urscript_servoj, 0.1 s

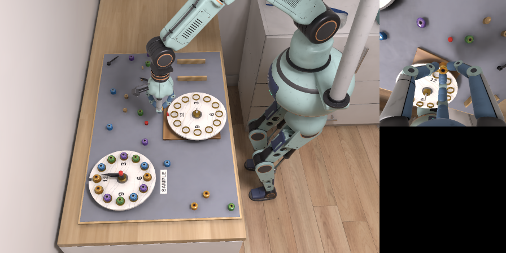R joints -19 38 89 -3 43 115, 537 189 106, 6 2 -100, -7 -100 -3, 17, tips 0 -17 146, 16 9 146, -13 8 146. Torso joints 309. Base. Camera 469 1031 1126, -3 -59 -81, -100 4 0
servoj([-0.3356, 0.6691, 1.5597, -0.0462, 0.7584, 2.0041])
rq_move(225)
set_thumb([0.000, -0.017, 0.146])
set_index([0.016, 0.009, 0.146])
set_middle([-0.013, 0.008, 0.146])
set_torso([0.309])
set_base([0.000, 0.000, 0.0000])

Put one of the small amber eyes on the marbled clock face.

servoj([-0.3504, 0.6272, 1.6911, -0.0525, 0.6790, 2.0266])
rq_move(251)
set_thumb([0.000, -0.009, 0.143])
set_index([0.006, 0.003, 0.141])
set_middle([-0.003, 0.001, 0.141])
